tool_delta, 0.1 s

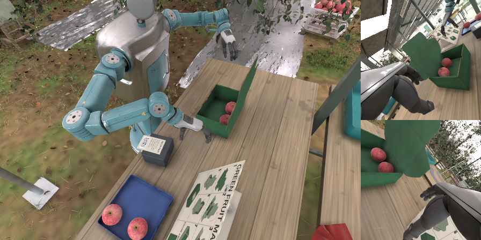R 14 638 417, 5 99 -9, 99 -6 -12, 92, tips 15 -7 125, 21 100 125, 4 100 125. L 230 607 923, 11 94 -31, -33 33 88, 59, tips 15 -10 124, 22 -84 125, 4 -84 125. Base. Camera 810, -5 78 63, 100 6 0

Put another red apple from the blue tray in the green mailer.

R450472504503502527499t500500500i500500500m500500500 L500500500500500500501t500500500i500500500m500500500
